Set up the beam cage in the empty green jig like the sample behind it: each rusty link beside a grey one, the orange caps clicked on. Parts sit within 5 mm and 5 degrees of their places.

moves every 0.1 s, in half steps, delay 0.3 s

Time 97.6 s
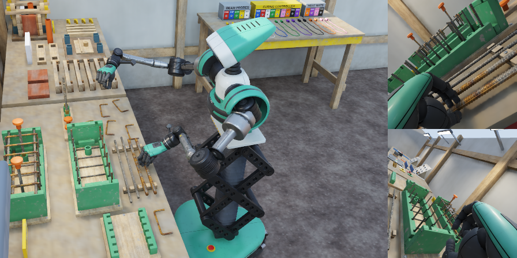C533 R411756726488582444484443420009t518530606i518564608m506543574r490540566l479539560e497748788 L468808651470595490589532532009t515466624i524443626m506442625r490460565l479461558e532752584

Lm500510495l502502501
Ll501502501
hold
Ll501502502
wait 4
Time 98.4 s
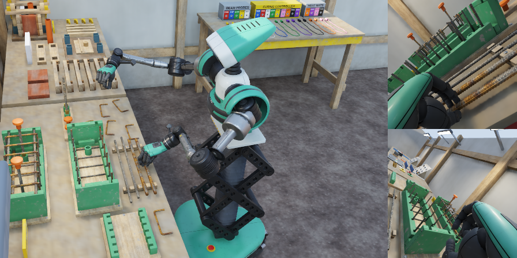C533 R411756726488582444484443420009t518530606i518564608m506543574r490540566l479539560e497748788 L468808651470595490589532532008t515466624i524443626m506442625r490460563l481465560e532752584

L499478498
L495454497
L475432494500500500500e491468491
L458418489501500497500e484458491
L441410482e484454491
L434408480501500497500e483454493
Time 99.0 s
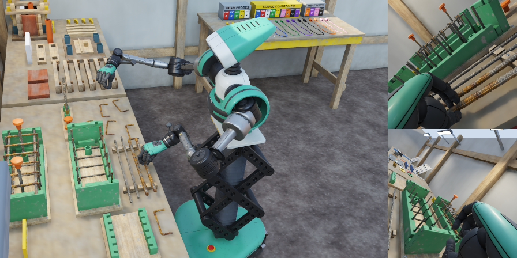C533 R411756726489582444484443420009t518530606i518564608m506543574r490540566l479539560e497748788 L467804651470595490589532532008t515466624i524443626m506442625r490460563l481466560e532751584

L429408477501502497500e482454497
L427412478499502498500e481458500
L418424475499502498500e477462508
L408438472501500497500e475468515
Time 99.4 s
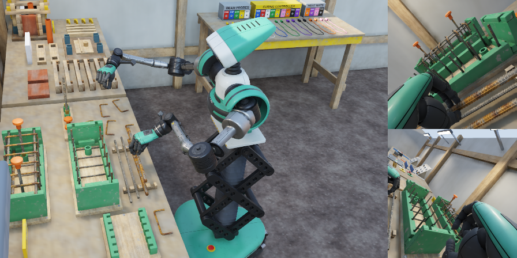C533 R411756726488582444484443420009t518530606i518564608m506543574r490540566l479539560e497748788 L456787647472595491590530532008t515466624i524443626m506442625r490460563l481466560e529742582

L401460468501500497500e472476522
L398476467501500497500e471484527
L397490465e467490534
L400498466500500500500e467494539
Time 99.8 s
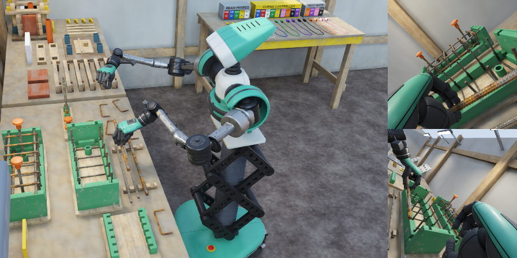C533 R411756726488582444484443420009t518530606i518564608m506543574r490540566l479539560e497748788 L439772642474596491591527531008t515466624i524443626m506442625r490460563l481466560e524734583

L416508471500500500500e471500539
L436518479500500500500e476506535
L460522486e485506524
L476520491
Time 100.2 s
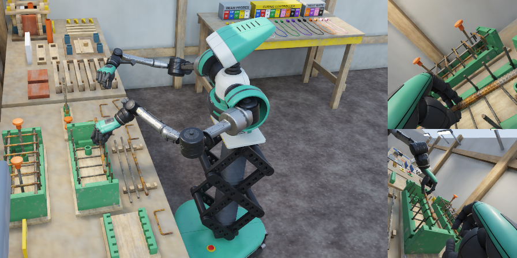C533 R411756726488582444484443420009t518530606i518564608m506543574r490540566l479539560e497748788 L418770634477597492592524531008t515466624i524443626m506442625r490460563l481466560e517732590

L490510495
hold
hold
hold
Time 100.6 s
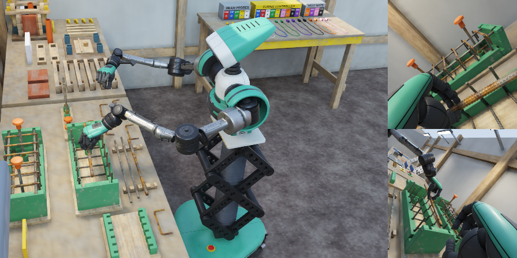C533 R411756726489582444484443420009t518530606i518564608m506543574r490540566l479539560e497748788 L407774631478597493592524531008t515466624i524443626m506442625r490460563l481466560e514733596

hold
hold
L503496501
L503496501
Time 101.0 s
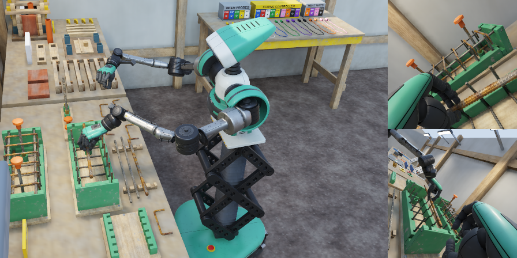C533 R411756726488582444484443420009t518530606i518564608m506543574r490540566l479539560e497748788 L407775631477597492592524531008t515466624i524443626m506442625r490460563l481466560e514733596

hold
hold
L503502503503496501500
L503510503504492501500
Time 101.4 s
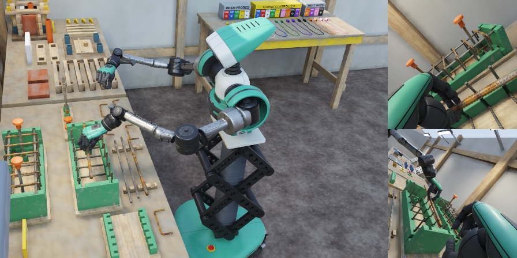C533 R411756726489582444484443420009t518530606i518564608m506543574r490540566l479539560e497748788 L407775631477597492592524531008t515466624i524443626m506442625r490460563l481466560e514733596

L503518503504494501500
L503522501
L503526501
L503532501
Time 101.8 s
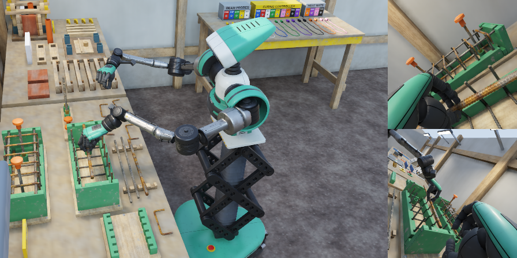C533 R411756726489582444484443420009t518530606i518564608m506543574r490540566l479539560e497748788 L407777631477597493591524535008t515466624i524443626m506442625r490460563l481466560e514735597

L503548501
L502558499
L503556501e501518510
L503542501e501512508
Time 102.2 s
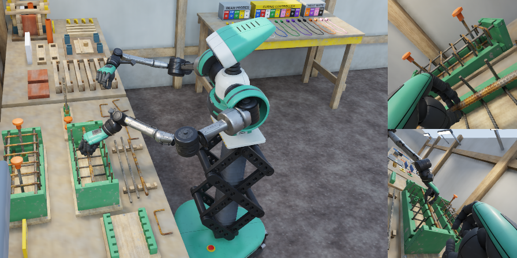C533 R411756726489582444484443420009t518530606i518564608m506543574r490540566l479539560e497748788 L407783631477597494591524535008t515466624i524443626m506442625r490460563l481466560e514737597

L503526501e500510506
L502518499e499510504
L500506500e501504502
L503500501
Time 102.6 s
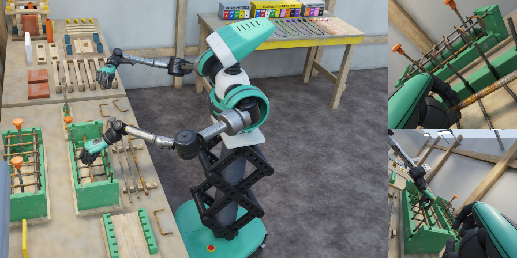C533 R411756726488582444484443420009t518530606i518564608m506543574r490540566l479539560e497748788 L407795631477597494591524535008t515466624i524443626m506442625r490460563l481466560e514742599

hold
hold
L502498499t502481493i498510496m500507496
Lt501493498i499503499m500503499
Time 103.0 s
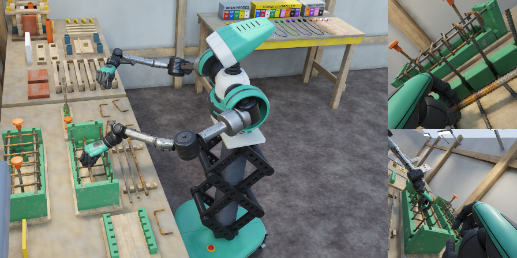C533 R411756726489582444484443420009t518530606i518564608m506543574r490540566l479539560e497748788 L407798631477597494591524535008t515466624i524443626m506442625r490460563l481466560e514743600

Lt500501500i500499500m500499500
Lt500501500i500499500
Lt500501500i500498500m500498500
Lt500502500i500498500m500498500
Lt500505500i500493500m500494500r500500501l500499500
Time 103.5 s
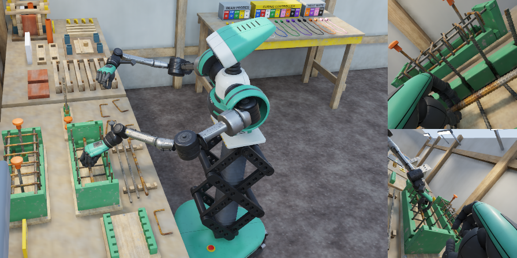C533 R411756726488582444484443420009t518530606i518564608m506543574r490540566l479539560e497748788 L407798631476597494590524535012t514469625i524442626m506441625r490460563l481466560e514743600

L500500500t500506500i500492500m500493500l499498499
Lt501504499r500500502l499498499
Ll499498499
Lt501500500l500498499
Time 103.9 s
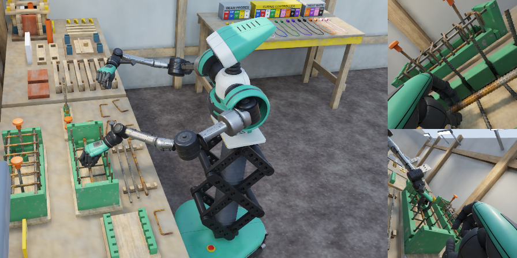C533 R411756726488582444484443420009t518530606i518564608m506543574r490540566l479539560e497748788 L407798631477597494590524535020t514472625i524437626m506437625r490460564l481465560e514743600

Ll500499500
Li500500499l500499500
Lt500499500
L500498500l500499501
L496490499499500503500
L491482497498500507500
L480484496497500509500
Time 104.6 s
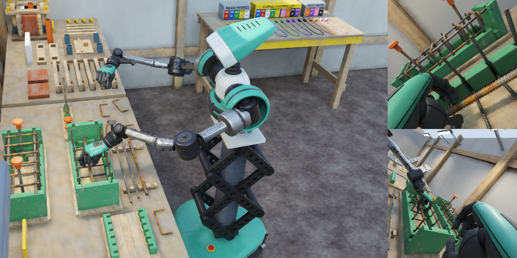C533 R411756726488582444484443420009t518530606i518564608m506543574r490540566l479539560e497748788 L407798631477597494590524535026t515474624i524433625m506433625r490460565l479462559e514743600

L472490497496500512500
L469494496497500509500t500499500
L473500496498500507500
L483500499
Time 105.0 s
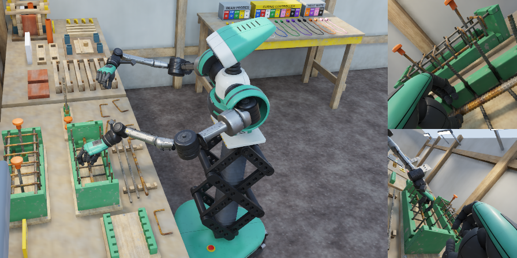C533 R412756726488582444484443420009t518530606i518564608m506543574r490540566l479539560e497748788 L405795631473596493590528535027t515475624i524433625m506433625r490460566l479461560e514743601

L496500499499500503500
hold
L502498499
hold
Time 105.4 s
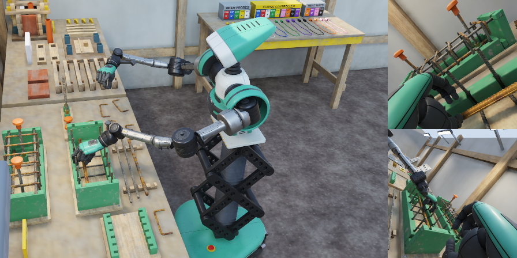C533 R411756726489582444484443420009t518530606i518564608m506543574r490540566l479539560e497748788 L399795630468594491588533534026t515474624i524433625m506433625r490460566l479461560e512743604

hold
hold
hold
L500500500
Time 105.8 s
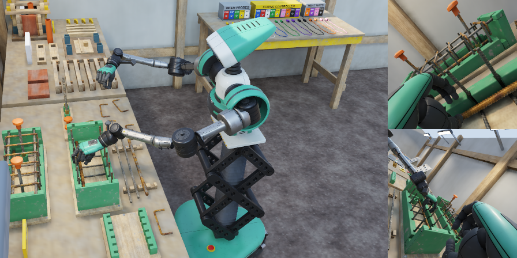C533 R412756726488582444484443420009t518530606i518564608m506543574r490540566l479539560e497748788 L399794630467594490588534534026t515474624i524433625m506433625r490460566l479461560e512743604

L498500501
hold
hold
hold
L513478502502500493500t500503500i500497500m500497500
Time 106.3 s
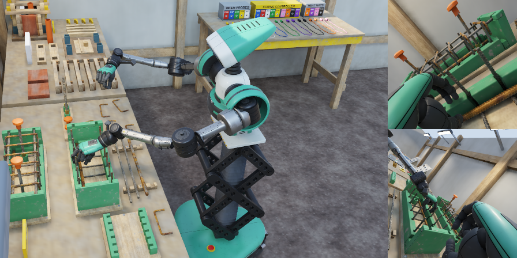C533 R411756726488582444484443420009t518530606i518564608m506543574r490540566l479539560e497748788 L399795630467594491588534534026t515474624i524433625m506433625r490460566l479461560e512743604

L527454506506500485500t500509500i500491500m500491500e502470474
L532422506506500485500t500513500i500488500m500487500e504458467
L533406504503500491500t500510500e507456464
L540410508m500495500
L553430512
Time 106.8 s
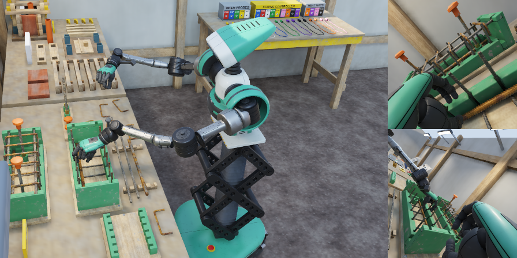C533 R411756726489582444484443420009t518530606i518564608m506543574r490540566l479539560e497748788 L402790631472596492589529534033t515477624i524429625m507429625r490460566l479461560e512740602

L575460521498502501500
L597486531495504504500e535500453
L609504535495504504500e536506456
L611512535497502503500e534510463
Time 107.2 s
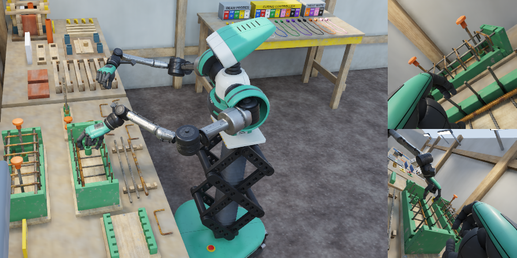C533 R411756726489582444484443420009t518530606i518564608m506543574r490540566l479539560e497748788 L411773633475597494590525535052t515487624i524420625m507420625r490460566l479461560e515733594

L609524535499502503500e531516473
L604534535498502501500e525520481
L599548532e521526487
L594558530e519530494
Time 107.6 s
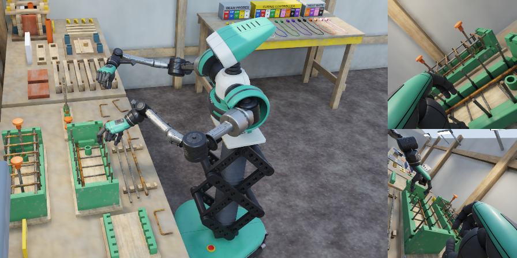C533 R412756726489582444484443420009t518530606i518564608m506543574r490540566l479539560e497748788 L432772640472596491590530532052t515487624i524420625m507420625r490460566l479461560e522734585

L583558527500500500500e516530497
L571550525
L553540518
L533524510499500498500
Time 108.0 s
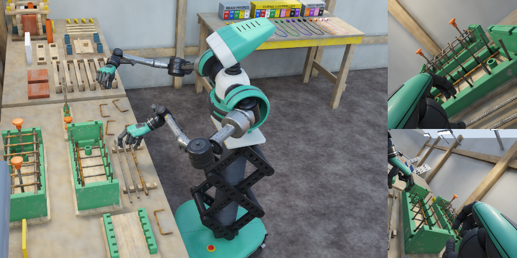C533 R411756726489582444484443420009t518530606i518564608m506543574r490540566l479539560e497748788 L452781647471595490590531531052t515487624i524420625m507420625r490460566l479461560e527740582

L516512505
hold
hold
hold
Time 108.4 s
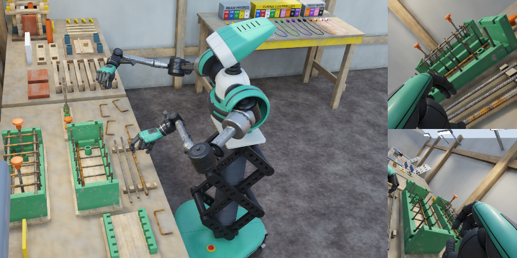C533 R412756726488582444484443420009t518530606i518564608m506543574r490540566l479539560e497748788 L463790650470595490590531531052t515487624i524420625m507420625r490460566l479461560e530745582

L495516497t500493500i500505500m500505500
L492536494
L489552493501498502500t500494500i500505500m500505500
L485558492t500496500i500504500m500505500e504516505
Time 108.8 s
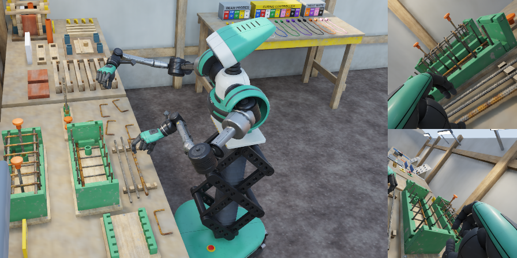C533 R411756726488582444484443420009t518530606i518564608m506543574r490540566l479539560e497748788 L464790651471595490590531530051t515487624i524420625m507420625r490460566l479461560e530745582

L485556492503498501500t500496500i500504500m500505500e502514506
L487544494t500496500i500504500m500505500e502512506
L492534496t500496500i500504500m500505500
L495522497t500496500i500504500m500505500
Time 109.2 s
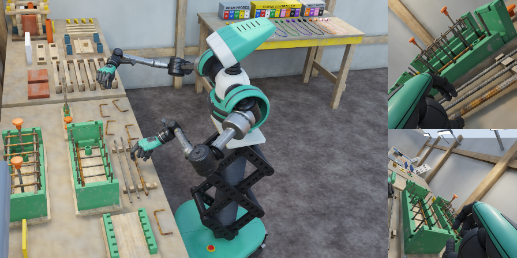C533 R411756726488582444484443420009t518530606i518564608m506543574r490540566l479539560e497748788 L461802649470595490590531532037t515479625i524427625m506427625r490460566l479461560e530748583

L497512499t500495500i500504500m500505500
Lt500495500i500504500m500505500
Lt500495500i500504500m500505500
Lt500495500i500504500m500505500
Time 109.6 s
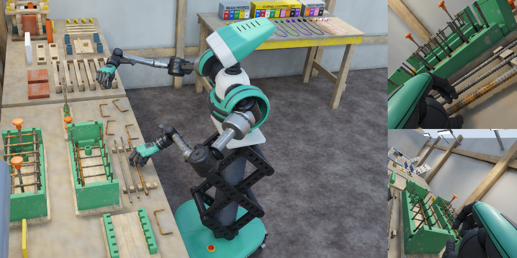C533 R411756726488582444484443420009t518530606i518564608m506543574r490540566l479539560e497748788 L459808648470595491589531532027t515474625i524432625m506433625r490460566l479461560e531751585

Lt500495500i500504500m500505500
Lt500495500i500504500m500505500
Lt500497500i500504500m499500500
Lt500500499i500504500m500499499
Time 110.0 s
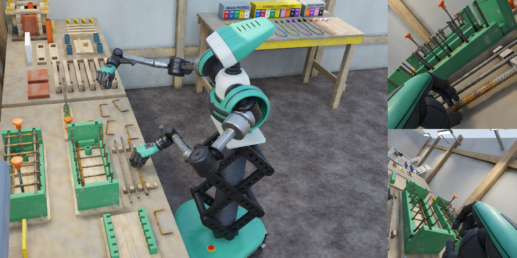C533 R411756726488582444484443420009t518530606i518564608m506543574r490540566l479539560e497748788 L459808648470595491589531532014t515467625i524438625m506440625r490460566l479461560e531751585

hold
Lt501488497i499503499m500507498l500500499
Lt502478493i498507497m499511496r500500497l500500497
Lt503472489i498511495m499514494l501500497
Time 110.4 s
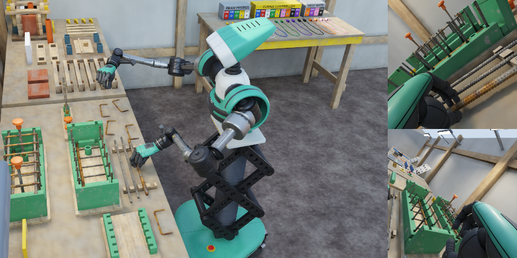C533 R411756726488582444484443420009t518530606i518564608m506543574r490540566l479539560e497748788 L459808648470595491589531532012t515467625i524440626m506439625r490460566l479461560e531751585

Lt503474489i498512495l502503499
Ll502502500
Ll502502501
Ll502501501
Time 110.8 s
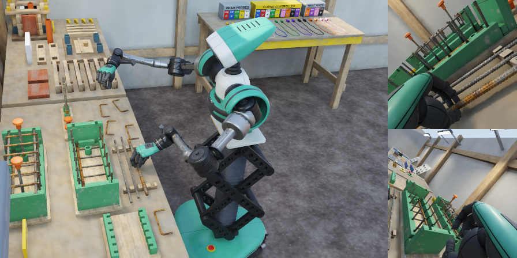C533 R412756726488582444484443420009t518530606i518564608m506543574r490540566l479539560e497748788 L459808648470595491589531532008t515464624i524441625m506441625r491460563l479461557e531751585

Ll501501501
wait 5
L499478498
L495452497
L479426494502500493500e488464489
L465410489503500484500e482450489
L451398485506500479500e478444492
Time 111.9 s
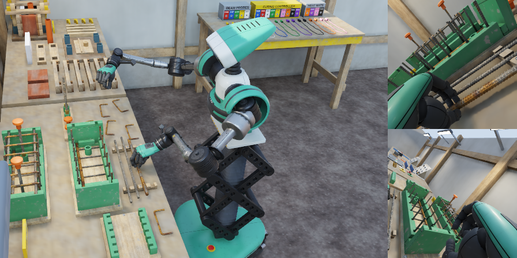C533 R411756726488582444484443420009t518530606i518564608m506543574r490540566l479539560e497748788 L459807648470595491590531532008t515464624i524441625m506441625r491460563l481464558e531751584

L444394483507502477500e477444499
L437398481508502474500e471446508
L429404477508502474500e466448518
L413426472509500472500e458458533
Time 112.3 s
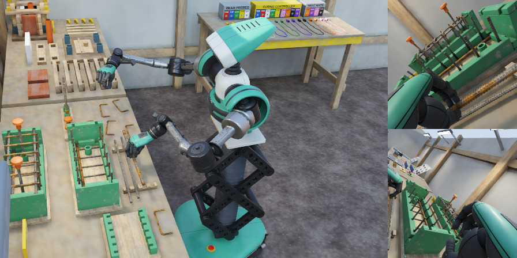C533 R411756726488582444484443420009t518530606i518564608m506543574r490540566l479539560e497748788 L453791646480598493592521533008t516464624i524441625m506441625r491460563l481464558e528742583

L401450468509500470500e451466550
L399476469509500470500e448476566
L403492469508500474500e448478577
L416508471506500481500e453484579
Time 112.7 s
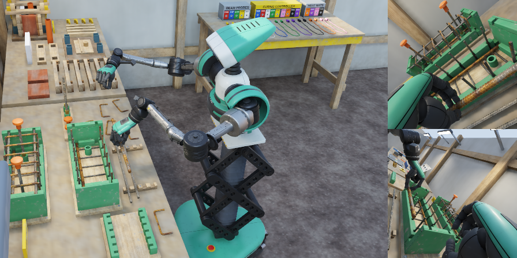C533 R411756726488582444484443420009t518530606i518564608m506543574r490540566l479539560e497748788 L439772641500600500595500532008t516464624i524441625m506441625r491460563l481464558e521731586

L430518475504500488500e461490578
L449522481502498493500e475496565
L468522487e486500545
L485516492e494504521
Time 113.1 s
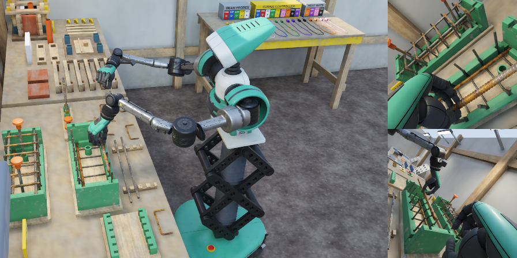C533 R411756726488582444484443420009t518530606i518564608m506543574r490540566l479539560e497748788 L419770635520598507593479531008t516464624i524441625m506441625r491460563l481464558e509727602

Le499502504
hold
hold
L503506503501502502500
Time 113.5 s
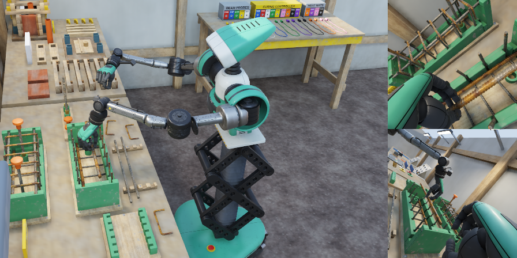C533 R411756726489582444484443420009t518530606i518564608m506543574r490540566l479539560e497748788 L412774633524597508592475531008t516464624i524441625m506441625r491460563l481464558e505726612

L506516506501504502500
L506522504
L503522501
L500528500
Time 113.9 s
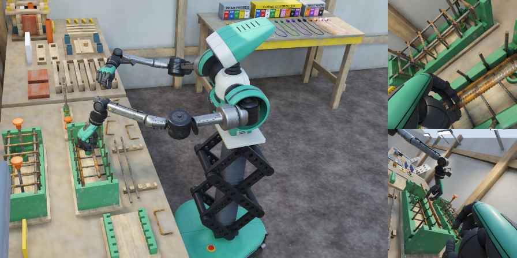C533 R411756726489582444484443420009t518530606i518564608m506543574r490540566l479539560e497748788 L412775633523597508592476531008t516464624i524441625m506441625r491460563l481464558e505727612

L501536502
L503548501
L503556501
L502552499
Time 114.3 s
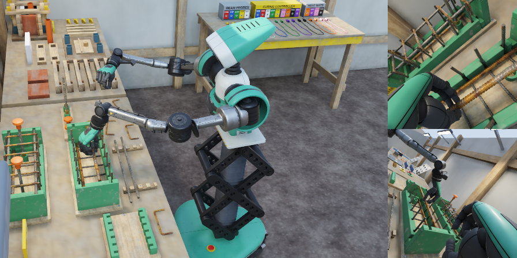C533 R411756726489582444484443420009t518530606i518564608m506543574r490540566l479539560e497748788 L412781633523597508592476529008t516464624i524441625m506441625r491460563l481464558e506730611

L500538500
L500526500
L503518501
hold
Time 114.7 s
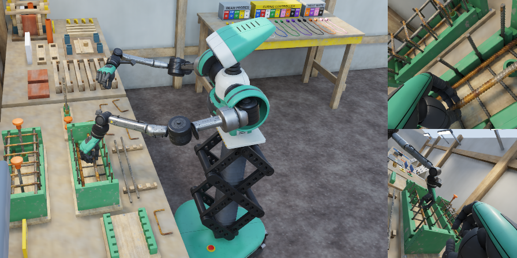C533 R411756726489582444484443420009t518530606i518564608m506543574r490540566l479539560e497748788 L412793633523597508592476529008t516464624i524441625m506441625r491460563l481464558e506735613

L502498499
hold
L500496500500502500500
hold
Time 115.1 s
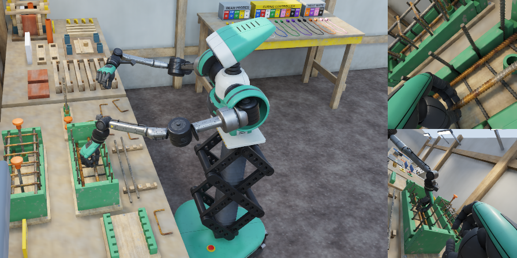C533 R411756726489582444484443420009t518530606i518564608m506543574r490540566l479539560e497748788 L412798633523597508592476530008t516464624i524441625m506441625r491460563l481464558e506737614

hold
L501498502t502481493i498509497m499510496
Lt500493498i499503499m500504499
Lt500501500i500499500m500499500
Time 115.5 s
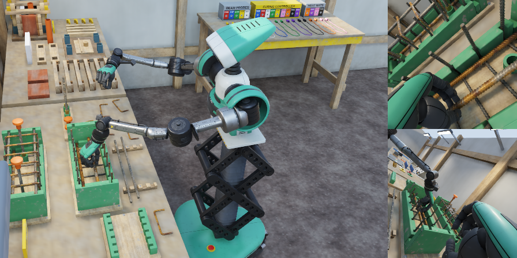C533 R411756726489582444484443420009t518530606i518564608m506543574r490540566l479539560e497748788 L412798633523597508593476529009t516464624i524440625m506441626r491460563l481464558e506737614

L502498499t500501500i500499500
Lt500501500i500498500m500498500
Lt500502500i500498500m500498500
Lt500506500i500495500m500495500r500500501l500499500
Lt500507500i500494500m500494499r500500502l499499500
Li500497500l499498502
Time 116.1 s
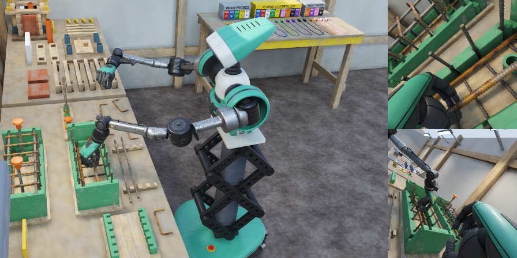C533 R411756726488582444484443420009t518530606i518564608m506543574r490540566l479539560e497748788 L412798633523597508593476529013t516466625i524438625m506439626r491460563l481464558e506737614

Li500499500r499500502
Ll500498501
hold
L500498500502500499500l500499500
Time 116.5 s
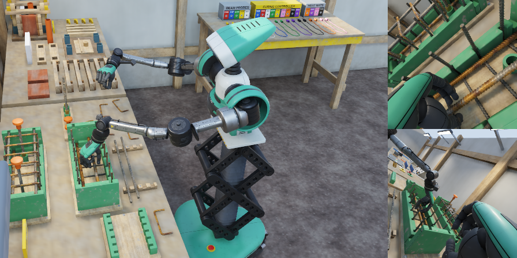C533 R411756726488582444484443420009t518530606i518564608m506543574r490540566l479539560e497748788 L412798633523597508593476529025t515473625i524433625m506433625r491460564l480463559e506737614

L504490501503500497500
L512482504502500493500
L522484508503500491500
L530490509503500491500e504494480
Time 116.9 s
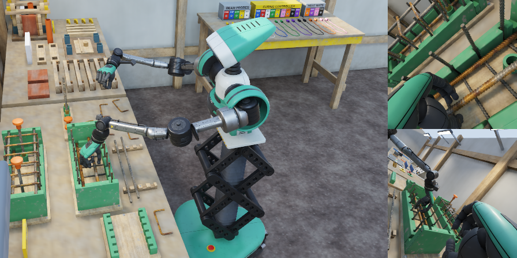C533 R411756726488582444484443420009t518530606i518564608m506543574r490540566l479539560e497748788 L412798633523597509593475529026t515474625i524433625m506432625r490460566l479461560e506737614

L532496508503500491500m500501500e507496477
L530498509503500491500
L518500504
hold
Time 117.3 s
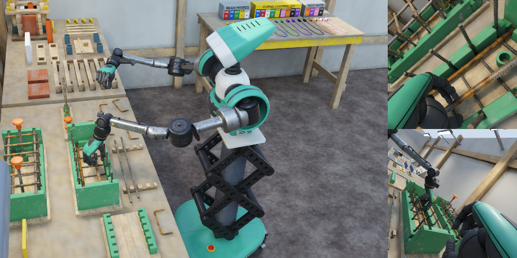C533 R411756726488582444484443420009t518530606i518564608m506543574r490540566l479539560e497748788 L417795635529595510591469528026t515474625i524433625m507432625r490460566l479461560e507736612

hold
hold
hold
L484478497496500508500t500501500i500499500m500499500
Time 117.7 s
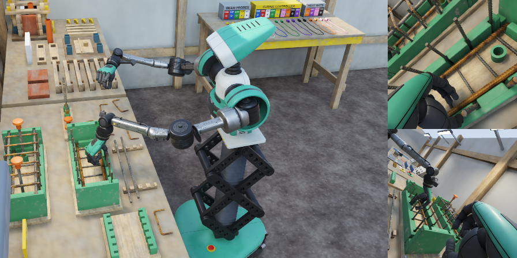C533 R411756726489582444484443420009t518530606i518564608m506543574r490540566l479539560e497748788 L420795636532594512590466528026t515474625i524433625m506433625r490460566l479461560e508736609

L470454491494500515500t500507500i500493500m500493500
L467426490494500515500t500511500i500489500m500489500
L474408492497500511500
L491412499497500511500
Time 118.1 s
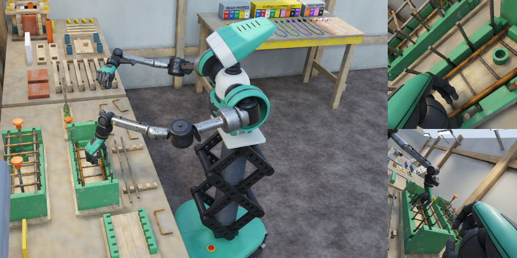C533 R411756726488582444484443420009t518530606i518564608m506543574r490540566l479539560e497748788 L418792635529595510591469528027t515474625i524432625m506432625r490460566l479461560e508736609

L515432506495498516500
L540460514491498524500e534494425
L563482519489500531500
L575498523489500535500
